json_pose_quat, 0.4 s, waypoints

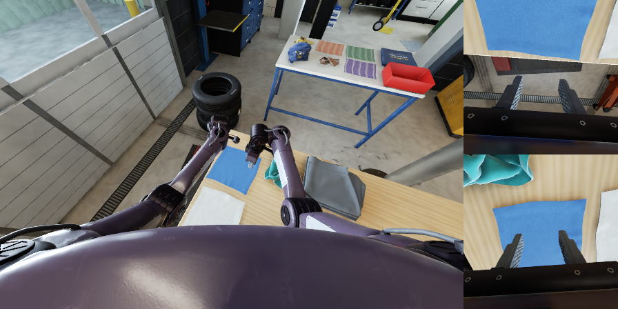R 506 -105 960, 0 0 -100, -90 44 0, 53. L 578 83 962, 7 16 -98, -92 40 0, 54. Base. Head 0 58. Camera 126 0 1638, 53 0 -85, 0 -100 0
{"right": {"position": [0.506, -0.105, 0.960], "rotation": [0.000, 0.528, -0.849, 0.001], "gripper": 0.053}, "left": {"position": [0.578, 0.083, 0.962], "rotation": [0.073, -0.545, 0.834, 0.049], "gripper": 0.054}, "base": [0.000, 0.000, 0.000], "head": [0.001, 1.011]}

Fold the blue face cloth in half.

{"right": {"position": [0.509, -0.107, 0.851], "rotation": [0.003, 0.535, -0.845, 0.000]}, "left": {"position": [0.589, 0.075, 0.850], "rotation": [0.026, -0.544, 0.838, 0.019]}}
